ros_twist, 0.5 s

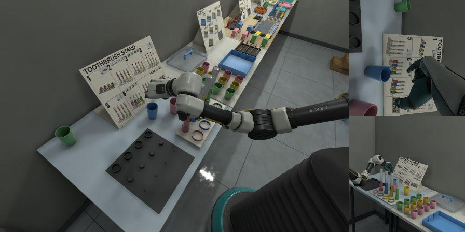R 608 -486 163, -5 -67 -74, 100 -6 -2, 48, tips 15 4 124, 15 89 126, 6 44 74, -10 40 66, -22 39 60. Base. Camera 636 36 643, -14 -64 -76, -99 12 8

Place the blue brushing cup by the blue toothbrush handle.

twist: {linear: {x: 0.044, y: -0.027, z: -0.088}, angular: {x: -0.07, y: 0.01, z: -0.26}}
gripper: {position: 0.048}
thumb: {thumb_x: 0.000, thumb_y: 0.000, thumb_z: 0.000}
index: {index_x: 0.000, index_y: 0.000, index_z: 0.000}
middle: {middle_x: 0.000, middle_y: 0.000, middle_z: 0.000}
ring: {ring_x: 0.000, ring_y: 0.000, ring_z: 0.000}
little: {little_x: 0.000, little_y: 0.000, little_z: 0.000}
cmd_vel: {linear: {x: 0.000, y: 0.000}, angular: {z: 0.000}}
